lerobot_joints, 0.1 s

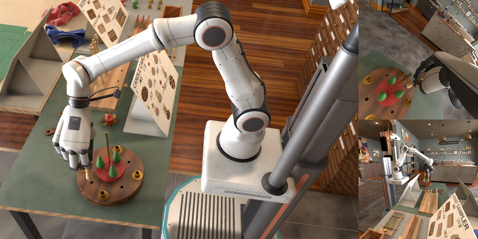R joints -6 24 99 21 73 -127, 578 184 167, -2 -2 -100, -1 100 -2, 0, tips 24 60 175, 31 83 176, 5 79 172, -14 57 93, -31 56 85. Torso joints 522. Base. Camera 286 770 1059, 1 -68 -74, -99 -10 9
{"j1.pos": -5.7, "j2.pos": 24.0, "j3.pos": 98.6, "j4.pos": 21.2, "j5.pos": 73.0, "j6.pos": -126.5, "grip.pos": 0, "thumb_x.pos": 24.0, "thumb_y.pos": 59.8, "thumb_z.pos": 174.7, "index_x.pos": 31.2, "index_y.pos": 82.9, "index_z.pos": 175.6, "middle_x.pos": 4.9, "middle_y.pos": 78.7, "middle_z.pos": 171.8, "ring_x.pos": -13.5, "ring_y.pos": 56.6, "ring_z.pos": 93.3, "little_x.pos": -30.5, "little_y.pos": 55.6, "little_z.pos": 84.8, "t1.pos": 521.9, "forward.pos": 0.0, "left.pos": 0.0, "turn_left.pos": 0.0}

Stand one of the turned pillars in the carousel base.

{"j1.pos": -5.8, "j2.pos": 24.1, "j3.pos": 98.9, "j4.pos": 21.4, "j5.pos": 73.0, "j6.pos": -126.6, "grip.pos": 0, "thumb_x.pos": 23.7, "thumb_y.pos": 69.4, "thumb_z.pos": 171.4, "index_x.pos": 29.9, "index_y.pos": 78.4, "index_z.pos": 173.9, "middle_x.pos": 5.9, "middle_y.pos": 75.0, "middle_z.pos": 170.7, "ring_x.pos": -13.6, "ring_y.pos": 56.6, "ring_z.pos": 93.3, "little_x.pos": -30.1, "little_y.pos": 54.9, "little_z.pos": 84.0, "t1.pos": 521.9, "forward.pos": 0.2, "left.pos": -0.1, "turn_left.pos": 0.0}
